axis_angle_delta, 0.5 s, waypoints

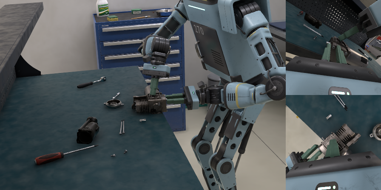R 411 125 91, 32 30 -90, 72 -70 2, 0. L 352 163 61, 97 -23 0, -22 -93 31, 18. Base. Camera 959 1721 697, -28 -90 -34, -95 32 -5

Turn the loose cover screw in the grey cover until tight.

right position: 0.0 0.0 -1.2; rotation: -0.69 0.72 -0.07 0.9
left position: 0.1 0.1 -0.1; rotation: -0.98 0.22 0.00 66.2
base: 0.0 0.0 0.0
